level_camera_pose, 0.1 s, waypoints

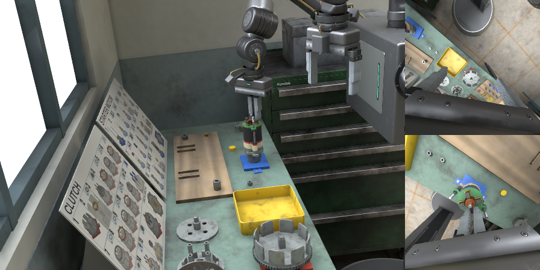R 112 532 1390, 1 100 -1, -74 1 67, 7. L 254 330 1013, 0 100 0, 53 0 -85, 110. Base. Camera 1490, -4 39 92, 99 10 0
R528633598501600499426501567007 L563582503500600500553500415110 B500500500

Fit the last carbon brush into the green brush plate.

R528633598500600499426500567017 L564582503500600500553500415110
